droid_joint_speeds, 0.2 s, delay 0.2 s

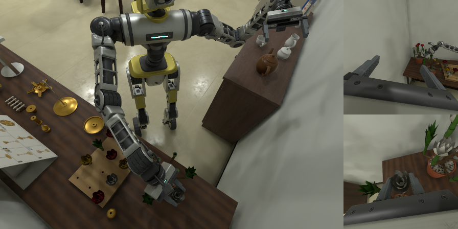R joints 67 9 -35 47 -125 62 -25, 712 -74 268, 54 48 -69, 66 -75 0, 44. L joints -16 58 81 122 111 -74 148, 319 421 559, 91 -41 -10, -42 -83 -36, 110. Torso joints 462. Base. Camera 733 -157 918, -45 20 -87, 26 96 8

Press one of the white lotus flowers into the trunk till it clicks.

[-0.03, 0.00, -0.01, -0.01, 0.00, -0.03, -0.01, 0.68, 0.00, 0.00, 0.00, 0.00, 0.00, 0.00, 0.00, 0.00, 0.000, 0.000, 0.000, 0.00]
